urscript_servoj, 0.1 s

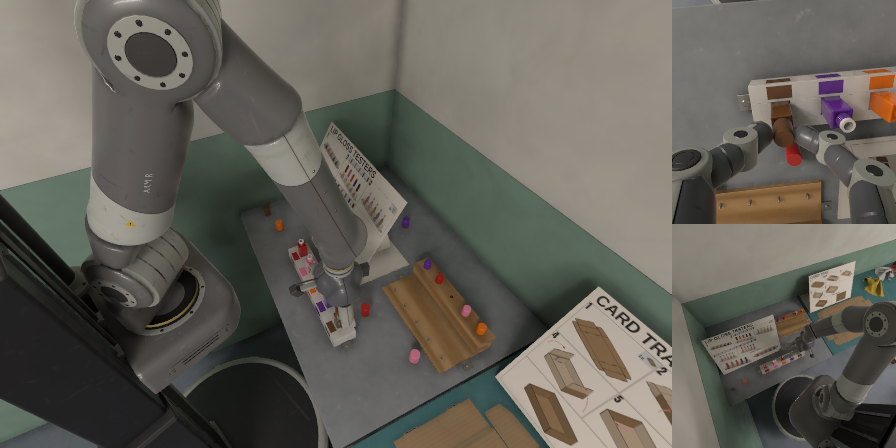R joints 57 22 24 142 -22 22 -86, 340 -165 104, 3 5 -100, 46 89 6, 19, tips 0 -22 176, 30 124 157, 0 20 178, -30 124 157. Torso joints 807. Base. Camera 47 -483 831, 47 51 -72, 71 -70 -3
servoj([0.9887, 0.3799, 0.4262, 2.4857, -0.3852, 0.3757, -1.5026])
rq_move(224)
set_thumb([0.000, -0.022, 0.176])
set_index([0.030, 0.124, 0.157])
set_middle([0.000, 0.020, 0.178])
set_ring([-0.030, 0.124, 0.157])
set_torso([0.807])
set_base([0.000, 0.000, 0.0000])

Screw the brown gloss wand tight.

servoj([0.9878, 0.3788, 0.4249, 2.4869, -0.3831, 0.3746, -1.4972])
rq_move(253)
set_thumb([0.000, -0.018, 0.176])
set_index([0.030, 0.124, 0.158])
set_middle([0.000, 0.014, 0.177])
set_base([0.000, 0.000, -0.0004])
